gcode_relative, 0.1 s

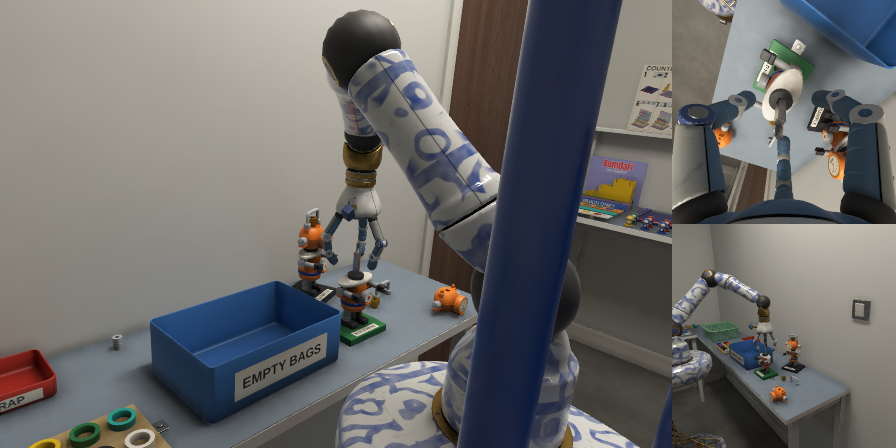R 526 -61 962, 0 -1 -100, 95 30 0, 72, tips 0 -44 146, 38 22 146, -38 21 147. Base. Camera -282 422 1305, 85 -45 -28, -46 -89 6

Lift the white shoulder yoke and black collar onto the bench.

G91 G1 X0.0 Y0.1 Z-3.2 A0.0 B0.0 C0.0 S72.3
